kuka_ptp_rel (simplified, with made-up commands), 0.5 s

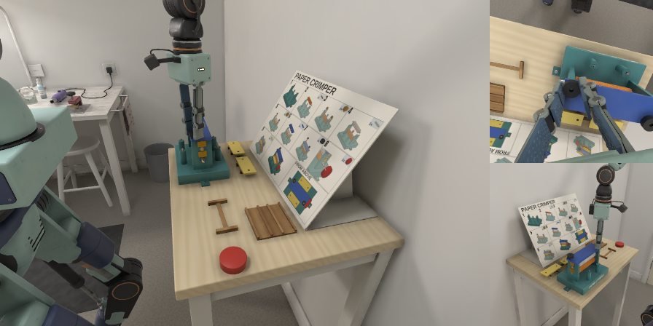R joints -11 18 13 127 -6 36 -1, 374 138 153, 0 0 -100, -48 88 0, 26. Torso joints 390. Base. Camera 329 -490 399, 25 84 -49, 96 -27 2

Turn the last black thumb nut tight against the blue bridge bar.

PTP_REL {A1 -12.29, A2 -0.44, A3 -13.27, A4 0.28, A5 6.56, A6 -0.63, A7 57.16}
GRIP(20.6)
